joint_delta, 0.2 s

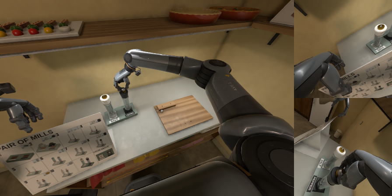R joints 79 44 -70 83 108 -58 -35, 630 -6 261, 1 0 -100, 13 99 0, 18, tips 17 30 123, 25 65 124, 6 64 124, -13 40 62. L joints 51 115 -50 114 -78 71 -145, 434 356 337, -34 -9 -94, -90 -26 35, 59, tips 17 -9 124, 27 -85 125, 6 -85 125, -16 -85 121. Torso joints 779. Base. Head -16 47. Camera 127 -22 684, 66 -19 -73, -28 -96 0

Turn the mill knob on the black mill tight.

R517552439603375601764486t501506499i500495499m500498500r500500497 L500501500501500500501501t500500500i500500500m500500500r500500500 B500500500
